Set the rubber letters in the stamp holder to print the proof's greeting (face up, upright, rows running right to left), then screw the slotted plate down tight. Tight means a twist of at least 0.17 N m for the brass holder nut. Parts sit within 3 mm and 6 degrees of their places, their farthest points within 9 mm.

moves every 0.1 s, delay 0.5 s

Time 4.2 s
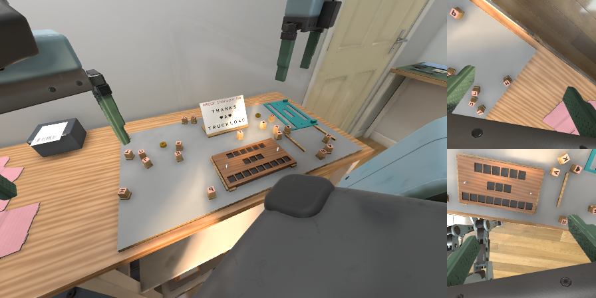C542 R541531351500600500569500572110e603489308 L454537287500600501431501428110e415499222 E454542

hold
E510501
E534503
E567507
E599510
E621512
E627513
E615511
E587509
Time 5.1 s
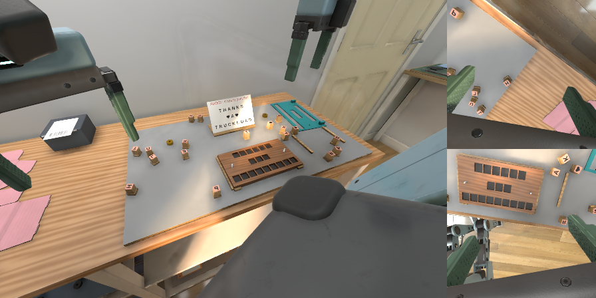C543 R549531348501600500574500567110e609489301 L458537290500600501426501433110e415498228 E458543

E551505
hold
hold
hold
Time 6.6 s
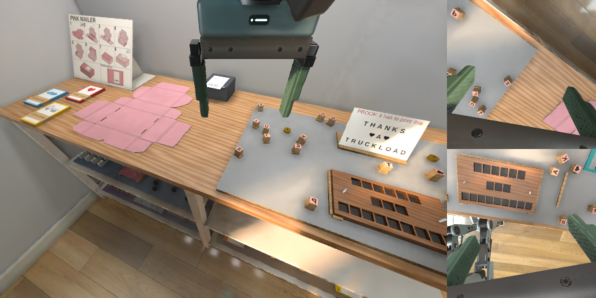C547 R616529286501600500600499500110e628488211 L509535304501600501400501500110e435497287 E500547

B512465441
B513463439
B513463438
B512463438
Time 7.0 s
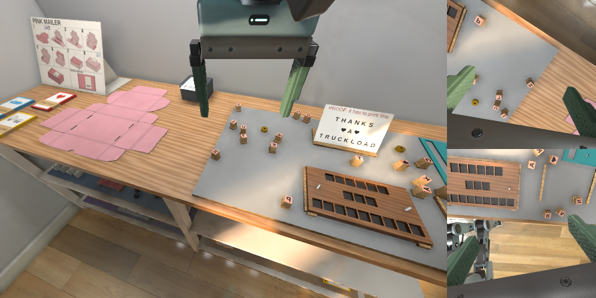C547 R616529286501600500600499500110e628488211 L509535304501600501400501500110e435497287 E500547

B511464440
B511466445
B511470450
B509474456
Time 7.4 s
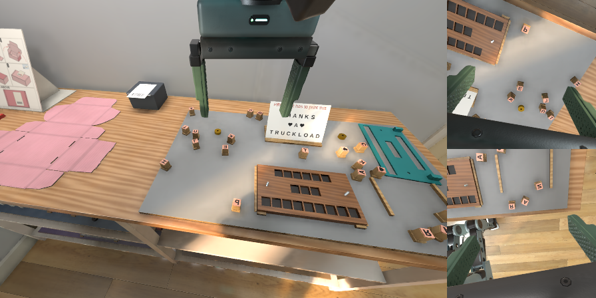C547 R616529286500600500600500500110e628488211 L509535304501600501400501500110e435497287 E500547

B508479463
B506483471
B504489481
B502495491
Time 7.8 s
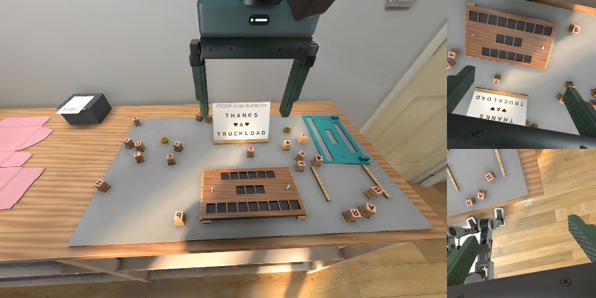C547 R615529286500600500600500500110e628488211 L509535304501600501400501500110e435497287 E500547

hold
hold
hold
hold
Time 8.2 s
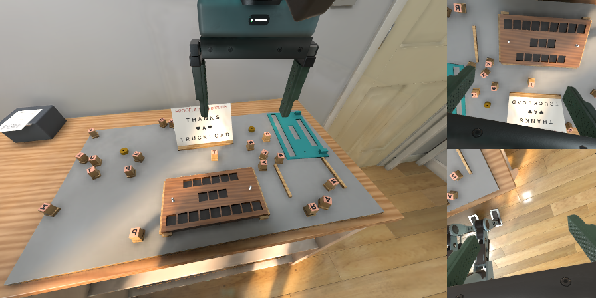C547 R615529286500600500600500500110e628488211 L509535304501600501400501500110e435497287 E500547

hold
hold
R500501499500500501500
R501502499501500502500
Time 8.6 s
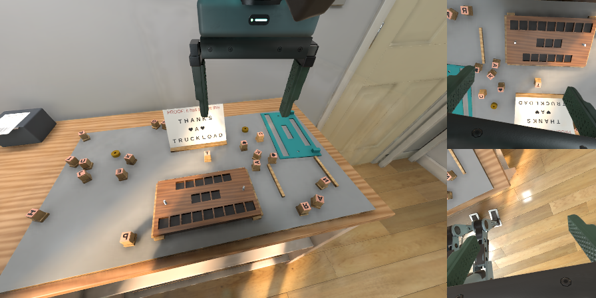C547 R616529286500600500600500500110e628488211 L509535304501600501400501500110e435497287 E500547

R502504498502500504500
R503506497502501505500
R503508497502501506500e507511492
R502510497502500507500e508513492
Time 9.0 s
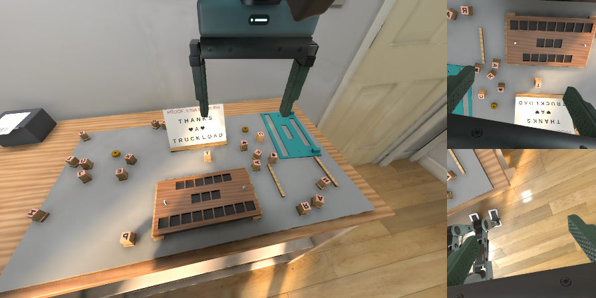C547 R615529286500600500600500500110e628488211 L509535304501600501400501500110e435497287 E500547

R500511497503500509500e511518492
R499512498504500511500e513522492
R498514499504499512500
R495516500504498512500
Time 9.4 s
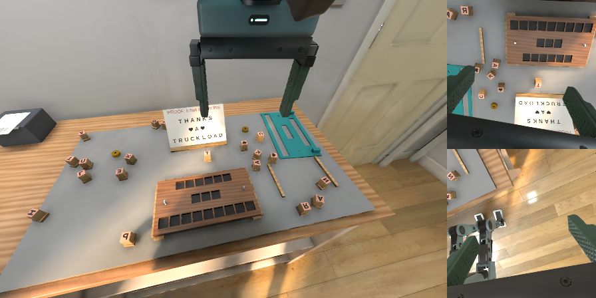C547 R616531285495600502600505500110e630491209 L509535304501600501400501500110e435497287 E500547

R491517502504497513500
R487516504504496513500e513530500
R483516506505495514500e513533503
R479515508505494515500e512534507
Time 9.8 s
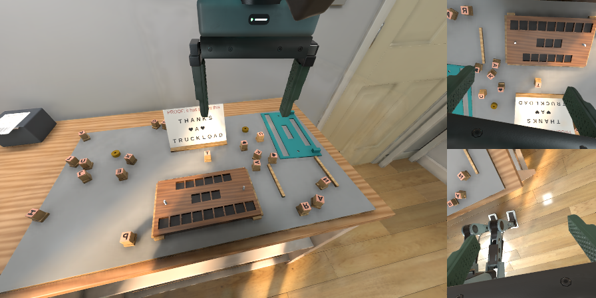C547 R616536284482598506598518500110e635499206 L509535304501600501400501500110e435497287 E500547

R475513509505493515500e511535511
R471511510504492514500e510535515
R469509512504492512500e508533520
R472509515501494509500e506530527
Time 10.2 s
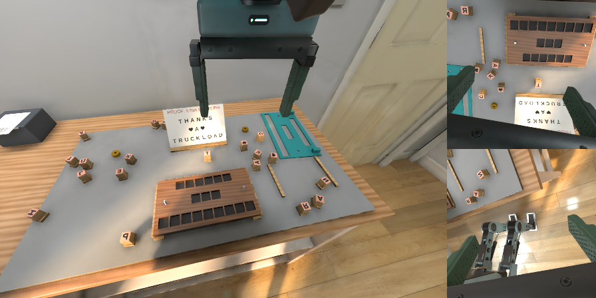C547 R613543285464592511593536505110e640511204 L509535304501600501400501500110e435497287 E500547

R477511517498496505500e504526532
R479514518495498501500
R477515519494498499500e498520541
R474513519493497497500e495514543 Le500500500
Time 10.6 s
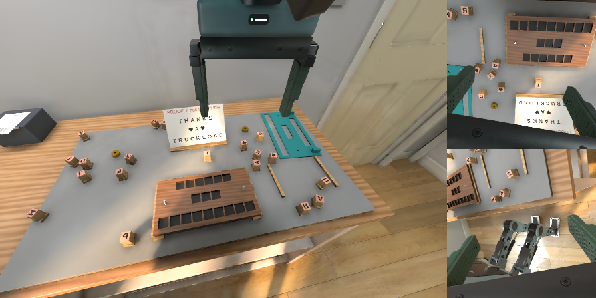C547 R602548289443581512582554518110e645526209 L509535304501600501400501500110e435497287 E500547

R473511518494496495500e493507542
R470508519495496492500e489500547
R469506518495496490500e487494545
R473504515496497489500e486491539
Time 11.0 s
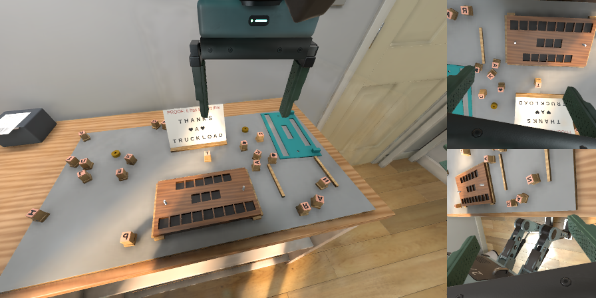C547 R591553295436576507576562522110e647537222 L509535304501600501400501500110e435497287 E500547

R475502514498498488500e484487537
R477500513499498487500e483483534
R480499512500499486500e482480530 Le500499500
R483498511501500486500e482478525
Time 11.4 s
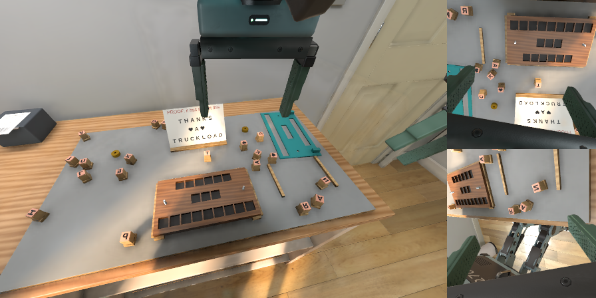C547 R580558303441581496579558521110e643541240 L509535304501600501400501500110e435497287 E500547

R486497509501501486500e482478522
R488495509502501486500e482477519
R490496508503501487500e483477515
R493495507503501488500e484478512
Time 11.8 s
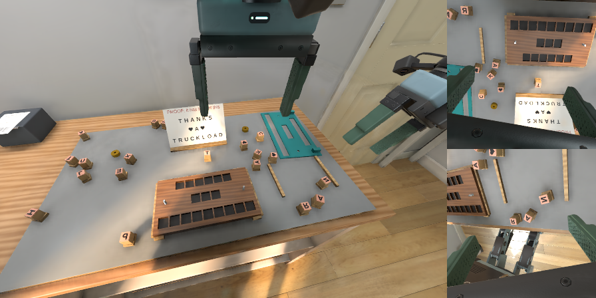C547 R569559309457590491587544522110e636535257 L509535304501600501400501500110e435497287 E500547

R495494507503502489500e486480509
R496495506503502491500e488484507
R497496504503502492500e490487505
R498496503502501494500e492490504
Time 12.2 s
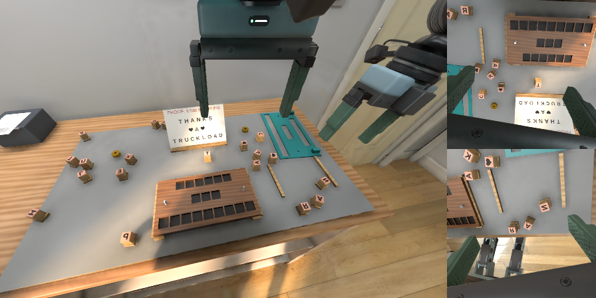C547 R562558314477597492595524522110e629526267 L509535304501600501400501500110e435497287 E500547

R499497503502501496500e494491502
hold
R500500500500500499500
R500500500
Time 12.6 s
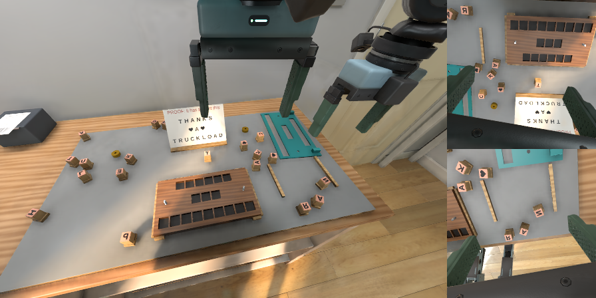C547 R560556317491600497598509520110e622518271 L509535304501600501400501500110e435497287 E500547

hold
hold
R500503496500502500460 L498500502500496500500
R500508491500505500460 L494501505500489500500
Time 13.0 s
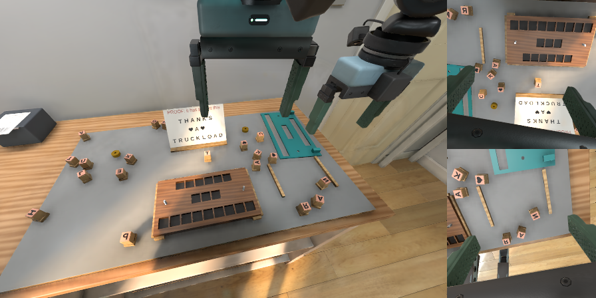C547 R559555318499600500598501518110e620514272 L509535304501600501400501500110e435497287 E500547

R499521481500512500460 L488503511500476500500
R498534471500518500460 L481505516500463500500
R498547464501523500460 L476506521500453500500e483495495
R498553463500524500500 L474506523500449501500e483494494
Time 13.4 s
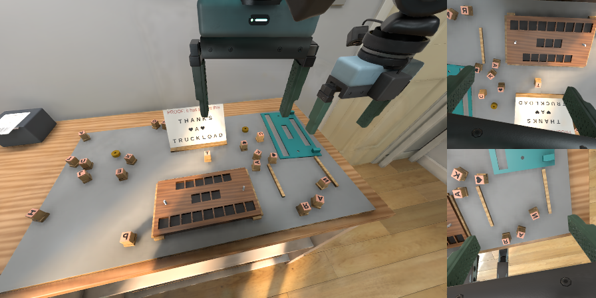C547 R559555318500600500598500519110e619514272 L509535304501600501400501500110e435497287 E500547

R499549469500519501500 L473507524500447501500e485495495
R499541478500514501500 L473508525501446500500e485496495
R499527489500508500500 L473508525501446500500e487497495
R499513497 L473507524500447500500e486505500
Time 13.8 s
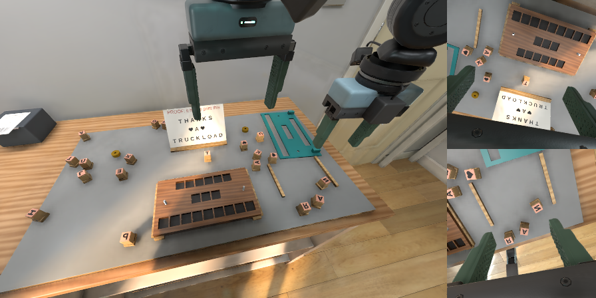C547 R559563310500600500600500502060e623517269 L504537309501600501406501467110e431497287 E500547

L473507523500447500500e487507502
R500501500 L473508524500447501500
L474508524500447501500
L474508523501446501500
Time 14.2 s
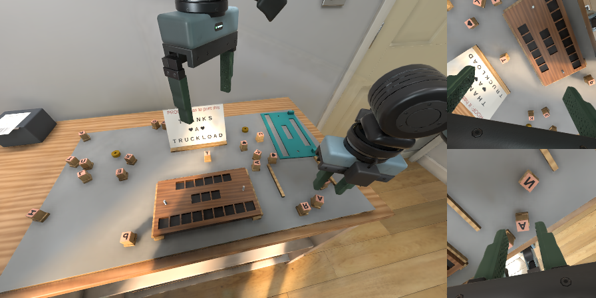C547 R558584297500600501597501474035e629525266 L492540319500600501457500410110e424495284 E500547

L473508523501446501500
L473508524501446500500
L473508525501447500500e495508504
L474508524500447500500e497508504
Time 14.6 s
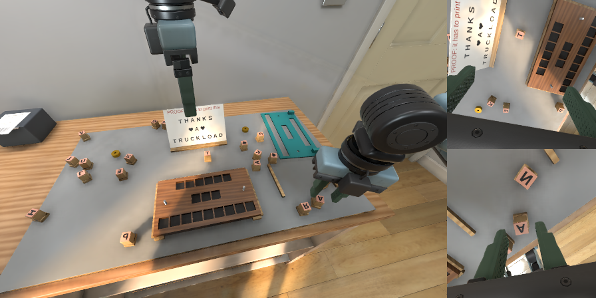C547 R558587296500600501596500472035e629526266 L481543329500600500534500406110e419496284 E500547

L474508524500446501500
L474507524500446501500
L474507524501447501500e500510505
L473508524501447501500e501512507
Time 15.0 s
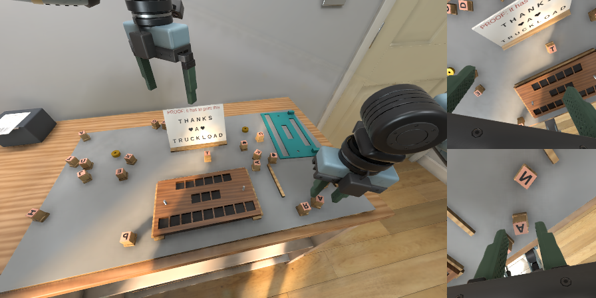C547 R558587296500600501596500472035e629526266 L469546340500600500591500459110e416497284 E500547

L473508523501448500500
L476508522501450500500
L481506518500460501500
L487505512500473501500
